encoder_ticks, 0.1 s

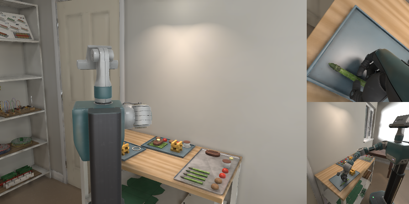R joints 71 15 -87 68 56 -86 109, 622 -14 20, -17 26 -95, 57 -76 -31, 4, tips 18 33 106, 19 59 107, 6 45 65, -10 41 58, -22 41 52. Torso joints 749. Base. Camera -922 28 691, 95 -24 -22, -24 -97 3
2858,2220,1058,2816,2680,1068,3288,4,18,33,106,19,59,107,6,45,65,-10,41,58,-22,41,52,749,0,0,2048

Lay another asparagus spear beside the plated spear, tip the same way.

2878,2243,1073,2862,2692,1032,3293,9,18,30,106,18,63,107,6,44,68,-10,41,60,-22,41,54,749,0,0,2048
